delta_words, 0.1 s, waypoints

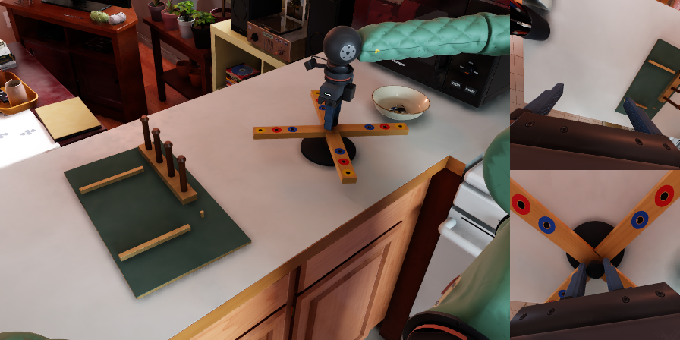R 213 649 1024, 0 100 0, 50 0 87, 30. L -519 412 586, 0 100 0, 73 0 69, 110. Camera 1655, 1 62 78, 100 -2 0

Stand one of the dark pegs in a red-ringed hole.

R right 2 near 1 cw 1 close 6 L right 1 up 1 near 1 tipaway 0
